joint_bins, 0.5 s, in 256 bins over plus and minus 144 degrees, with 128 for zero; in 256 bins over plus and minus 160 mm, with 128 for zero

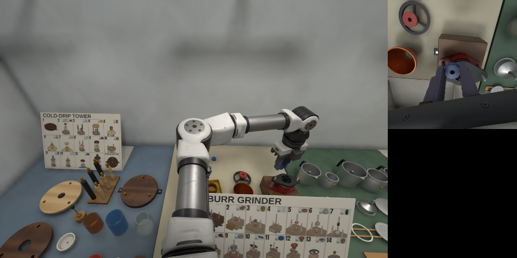R joints -10 96 92 85 84 88 -95, 726 -311 958, 1 0 -100, 34 -94 0, 23. Torso joints 670. Base. Camera 257 6 1476, 80 5 -60, 6 -100 0

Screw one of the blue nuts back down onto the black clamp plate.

135 129 127 124 127 129 108 0 128 128 128 128
